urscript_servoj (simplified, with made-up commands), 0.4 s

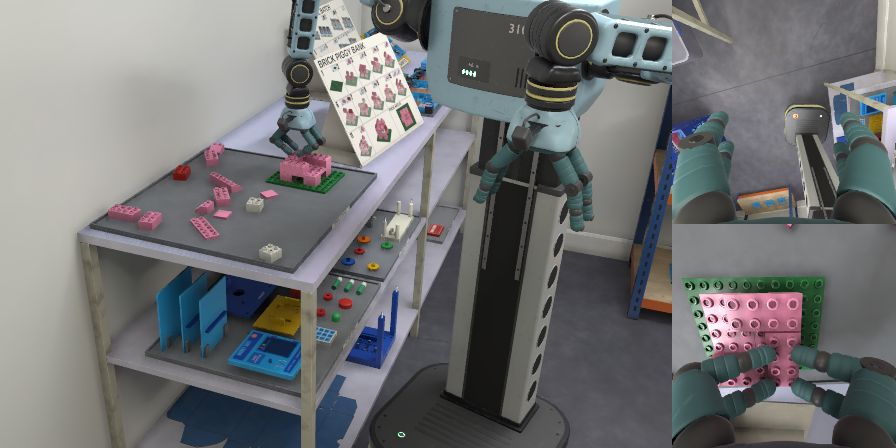R joints 21 126 -108 119 120 -8 37, 34 -531 55, -1 -1 -100, 22 -98 1, 12, tips 19 -15 108, 19 14 108, -19 15 108, -19 -16 108. L joints 106 48 -94 91 -79 98 -47, 505 238 328, 0 0 -100, 0 -100 0, 112, tips 19 66 131, 19 -66 131, -19 -66 131, -19 66 131. Torso joints 757. Base. Camera 1358 523 728, -73 -51 -45, -58 81 2
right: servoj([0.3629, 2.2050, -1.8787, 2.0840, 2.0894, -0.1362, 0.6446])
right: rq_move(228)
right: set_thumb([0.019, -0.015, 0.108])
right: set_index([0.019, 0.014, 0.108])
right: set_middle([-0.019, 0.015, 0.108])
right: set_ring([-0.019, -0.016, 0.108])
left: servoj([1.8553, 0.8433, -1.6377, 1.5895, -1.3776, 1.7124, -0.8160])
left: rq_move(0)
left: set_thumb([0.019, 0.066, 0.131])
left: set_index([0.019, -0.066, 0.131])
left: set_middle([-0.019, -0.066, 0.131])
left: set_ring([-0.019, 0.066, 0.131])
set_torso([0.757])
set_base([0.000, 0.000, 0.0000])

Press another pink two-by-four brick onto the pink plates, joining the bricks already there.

right: servoj([0.3273, 2.1359, -1.8673, 2.0457, 2.0831, -0.1030, 0.6772])
right: rq_move(255)
right: set_thumb([0.019, -0.007, 0.103])
right: set_index([0.019, 0.003, 0.101])
right: set_middle([-0.019, 0.003, 0.100])
right: set_ring([-0.019, -0.004, 0.101])
left: servoj([1.8578, 0.8356, -1.6368, 1.5860, -1.3759, 1.7161, -0.8116])
set_torso([0.756])
set_base([0.000, 0.000, 0.0003])
